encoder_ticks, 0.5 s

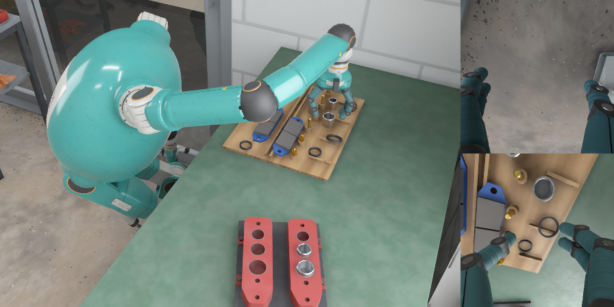R joints 139 62 -88 76 110 -98 51, 597 -192 952, 0 -1 -100, 99 -13 0, 58, tips 0 -38 146, 12 38 147, -12 37 147. L joints 11 37 -45 66 -164 26 -46, 85 354 217, 0 1 -100, 0 -100 -1, 126, tips 0 75 145, 12 -74 147, -12 -74 147. Torso joints 310. Base. Camera 242 -1273 1812, 5 73 -68, 100 -7 0
3633,2757,1049,2914,3297,934,2632,58,0,-38,146,12,38,147,-12,37,147,2175,2473,1534,2794,182,2347,1523,126,0,75,145,12,-74,147,-12,-74,147,310,0,0,2048

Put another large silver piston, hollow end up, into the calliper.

3625,2656,1046,2839,3290,957,2652,58,0,-39,146,12,37,147,-12,37,147,2175,2473,1534,2794,182,2347,1523,126,0,75,145,12,-74,147,-12,-74,147,310,0,0,2048
